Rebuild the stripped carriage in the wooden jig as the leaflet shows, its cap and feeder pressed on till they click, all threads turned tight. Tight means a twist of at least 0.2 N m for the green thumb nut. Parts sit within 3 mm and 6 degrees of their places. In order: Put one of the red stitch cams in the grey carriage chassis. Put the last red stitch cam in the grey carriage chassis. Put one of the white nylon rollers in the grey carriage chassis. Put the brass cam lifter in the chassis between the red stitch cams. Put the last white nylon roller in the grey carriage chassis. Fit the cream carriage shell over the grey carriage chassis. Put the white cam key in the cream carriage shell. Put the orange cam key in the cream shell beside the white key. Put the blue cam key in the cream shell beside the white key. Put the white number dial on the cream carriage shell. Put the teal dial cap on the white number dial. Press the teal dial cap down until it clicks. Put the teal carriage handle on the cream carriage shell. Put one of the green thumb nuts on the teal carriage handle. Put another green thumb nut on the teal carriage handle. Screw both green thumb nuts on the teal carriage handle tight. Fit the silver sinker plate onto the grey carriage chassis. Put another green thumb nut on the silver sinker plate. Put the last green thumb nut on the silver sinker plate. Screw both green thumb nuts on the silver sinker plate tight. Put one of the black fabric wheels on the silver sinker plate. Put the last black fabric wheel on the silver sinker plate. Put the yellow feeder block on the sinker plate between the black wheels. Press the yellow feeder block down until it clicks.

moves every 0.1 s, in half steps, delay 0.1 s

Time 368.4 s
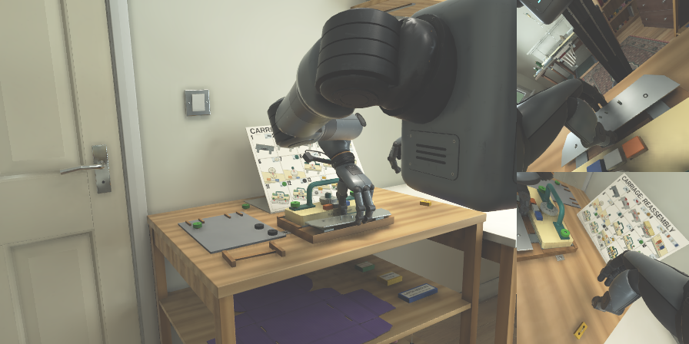C510 R614556556500600500414500551032t517523624i526570625m506571625r487540566e669516464 L560576499502600499456502590051t517491623i526424625m506424625r486457556e518511446

L500494500
L500494500
hold
hold
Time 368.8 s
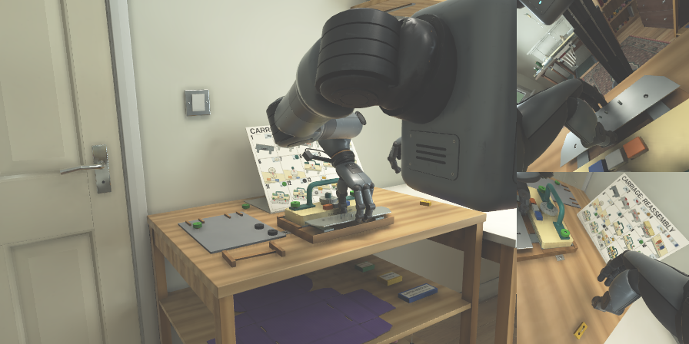C510 R614556556500600500414500551032t517523624i526570625m506571625r487540566e669516464 L560575499502600499456502590051t517491623i526424625m506424625r486457556e517511446

hold
hold
L500500500502502499500
L500504500
